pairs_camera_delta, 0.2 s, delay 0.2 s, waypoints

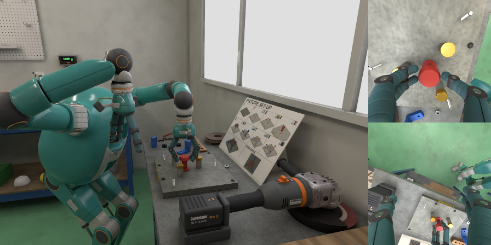R -175 57 702, 2 97 26, -64 -19 74, 126, tips 0 -75 146, 12 74 147, -12 74 147. L 1 142 927, 1 96 27, -98 7 -21, 45, tips 0 33 145, 12 -30 147, -12 -30 146. Base. Camera 455, -1 -97 -26

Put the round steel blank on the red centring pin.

R: position x=+1 y=+1 z=+2 rotation rx=+0.0 ry=-0.5 rz=-0.1 grip=-2 thumb thumb_x=+0 thumb_y=+6 thumb_z=+0 index index_x=+0 index_y=-6 index_z=+0 middle middle_x=+0 middle_y=-6 middle_z=+0 | L: position x=+0 y=-2 z=-1 rotation rx=-0.3 ry=-0.4 rz=-0.2 grip=+4 thumb thumb_x=+0 thumb_y=+1 thumb_z=+0 index index_x=+0 index_y=-3 index_z=+0 middle middle_x=+0 middle_y=-1 middle_z=+0 | base forward=+0 left=+0 turn_left=+0.0
